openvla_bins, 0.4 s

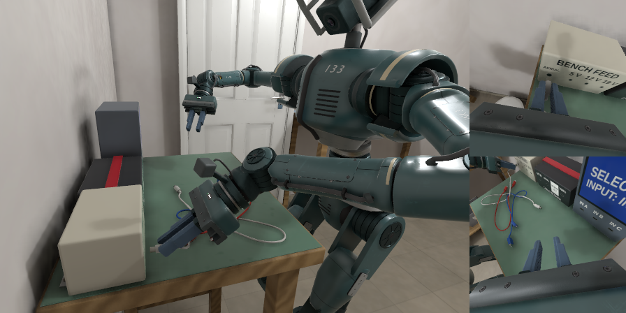R -139 -98 870, -18 89 -42, -98 -12 17, 24. L -114 148 435, -79 60 -5, -32 -35 88, 12. Base. Camera 1238, 5 -94 -33

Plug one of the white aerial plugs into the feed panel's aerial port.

128 128 128 128 128 128 55 119 129 124 128 128 128 1 128 128 128
